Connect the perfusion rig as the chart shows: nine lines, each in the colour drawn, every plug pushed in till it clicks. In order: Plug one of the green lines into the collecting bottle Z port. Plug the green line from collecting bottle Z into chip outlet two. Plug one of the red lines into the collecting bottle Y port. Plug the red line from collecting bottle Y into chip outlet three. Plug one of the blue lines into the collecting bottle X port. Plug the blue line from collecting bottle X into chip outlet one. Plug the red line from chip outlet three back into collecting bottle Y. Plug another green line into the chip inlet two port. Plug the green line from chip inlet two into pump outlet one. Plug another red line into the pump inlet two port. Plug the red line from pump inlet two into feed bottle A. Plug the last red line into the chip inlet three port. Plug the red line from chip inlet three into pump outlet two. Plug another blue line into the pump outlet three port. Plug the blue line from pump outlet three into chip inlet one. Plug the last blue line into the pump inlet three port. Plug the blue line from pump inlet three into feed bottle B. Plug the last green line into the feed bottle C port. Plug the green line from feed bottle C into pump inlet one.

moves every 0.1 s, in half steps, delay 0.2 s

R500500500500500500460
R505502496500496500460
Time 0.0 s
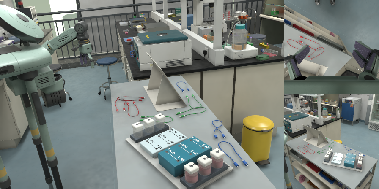C524 R402623649500600500441500581120e323604653

R511504491500492500460
R532512476500476500460
R559522458500456500460e542478509
R580530443500440500460e570486524
R590534433500432500460e587488528
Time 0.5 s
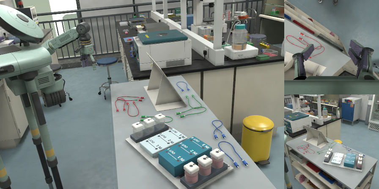C524 R408625644500600500427500569092e327601653

R594536431500428500460e589476519
R594536428500426497460e597476512
R597536428500426497460e607490514
R595536430500428497500e621512518
R595536430499428498500e628520515
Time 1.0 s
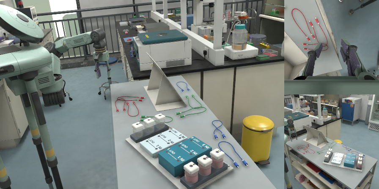C524 R436636624499600501400499503041e353596658

R597536428499426498500e626520503
R598536427500424497500e627520492
R597536428500426497500e623528484
R597536428500426497500e616520472
R597536428500426497500e611518463
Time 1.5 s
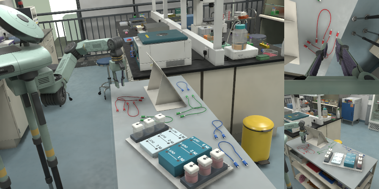C524 R461645605499600500421499439024e387601658

R595536430500428497500e604516456
R597536428500428497500e598514448
R589544435500434497500e589530450
R577552445500442497500e576536456
R553560463500458497500
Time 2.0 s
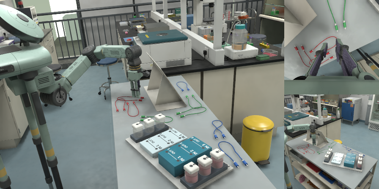C524 R485656586499600500472500404024e415606645

R528560481499478496500
R509548495
R503528500499498498500
R501512502
hold
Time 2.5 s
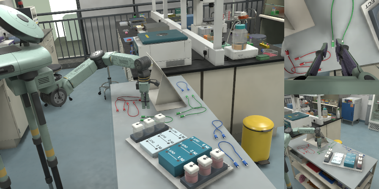C524 R491668583500600500488500401024e423612642

hold
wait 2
R499510498
R495522497
R492538497
R490548495500502500500
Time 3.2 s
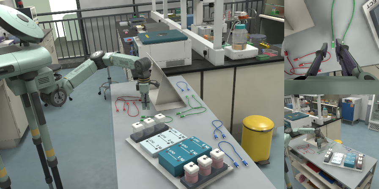C524 R490670582500600500487500401024e423613642

R493550495
R495544497
R497530500
R500518500
R500508500
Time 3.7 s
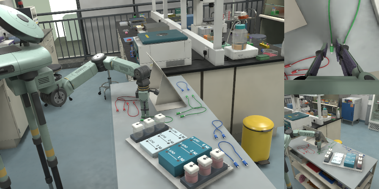C524 R489681581500600500487500401024e423618644

hold
R500500500
R500500500500500500485
hold
R500500500
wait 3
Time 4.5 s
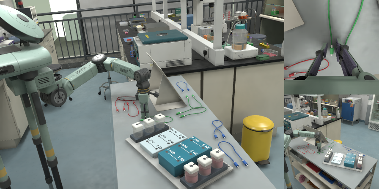C524 R489682581500600500487500401023e423618644

hold
hold
hold
R500500500500500500497
hold
hold
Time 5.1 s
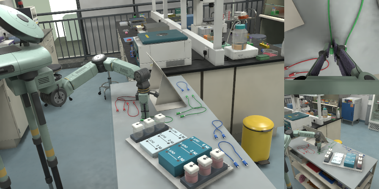C524 R489682581500600500487500401011e423618644

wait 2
R500496500
R500486500
R497466500502498499500
R493444498500496497500
R485418495499490490500
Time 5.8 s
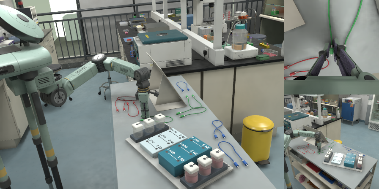C524 R489679581500600500487500401011e423616643

R481398493497482484500e464454513
R481384493495476478500e465472517
R488376495494472474500e466476516
R492378497494472474500e477484509
R492374497492472475500e475474505
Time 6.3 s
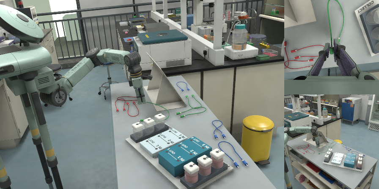C524 R484652580517599498504498400011e414607647

R492372497491470474500e472462501
R495374497489472472500e483474499
R498394494489474472500e490484498
R501430492494478474500e487482498
R508496485504484473500e500502500
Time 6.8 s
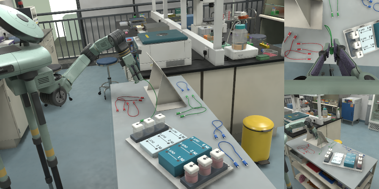C524 R483618579544590498529484406011e409600647

R517552477514488473500e521526500
R528588468519492473500e532524491
R536594456522494473500e552524474
R548576436522494473500e577520445
R563556417522494476500e585500417
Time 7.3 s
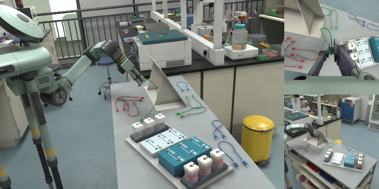C524 R489633570564576515534489407011e415604645

R571542408520496478500e586498398
R570534406520496478500e588520394
R565536413517496477500e576524395
R556538426514496483500
R536536453510498487500
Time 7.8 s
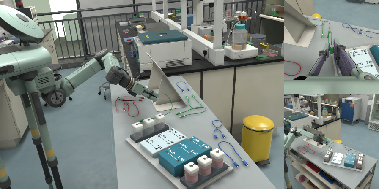C524 R507644547576557530538498407011e437607619

R517534477505500493500
R506524495
R502512499
R500506500
R500502500
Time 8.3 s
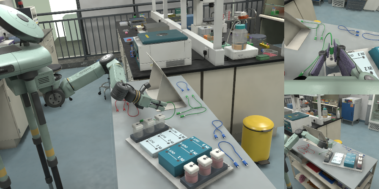C524 R511650542578553532538500408011e442610610

hold
hold
hold
hold
hold
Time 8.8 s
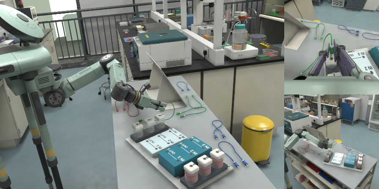C524 R511651542578553532538500408011e442610610

hold
hold
hold
hold
hold
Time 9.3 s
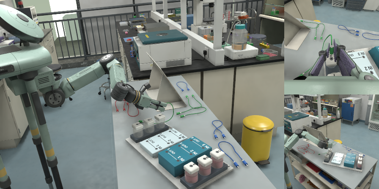C524 R511651542578553532538500408011e442610610

hold
hold
hold
hold
hold
